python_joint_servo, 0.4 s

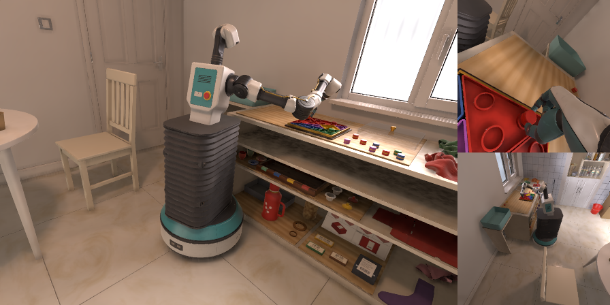R joints 42 73 87 108 -100 -59, 457 -491 867, 1 2 -100, 38 93 2, 14, tips 15 28 124, 15 68 125, 7 45 65, -10 42 58, -21 41 52. Torso joints 160. Base. Camera -1127 -733 1215, 82 41 -40, 48 -88 7
arm.servo_j([0.727, 1.280, 1.518, 1.886, -1.753, -1.031])
arm.gripper.move(0.014)
arm.move_thumb(0.015, 0.028, 0.124)
arm.move_index(0.015, 0.068, 0.125)
arm.move_middle(0.007, 0.045, 0.065)
arm.move_ring(-0.010, 0.042, 0.058)
arm.move_little(-0.021, 0.041, 0.052)
torso.move(0.160)
base.move(0.000, 0.000, 0.000)

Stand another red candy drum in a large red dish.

arm.servo_j([0.700, 1.282, 1.516, 1.887, -1.732, -1.049])
arm.gripper.move(0.000)
arm.move_thumb(0.016, 0.035, 0.123)
arm.move_index(0.016, 0.062, 0.124)
arm.move_middle(0.007, 0.044, 0.065)
arm.move_ring(-0.010, 0.042, 0.057)
arm.move_little(-0.021, 0.040, 0.053)
